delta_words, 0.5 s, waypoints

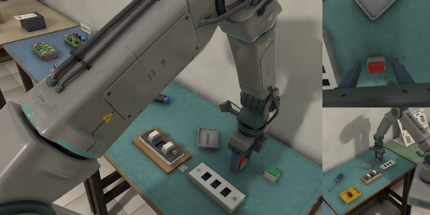R 240 563 489, 1 100 0, 73 -1 69, 61. Base. Camera 589, 1 61 79, 100 -2 0

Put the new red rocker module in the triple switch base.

R up 12 close 38
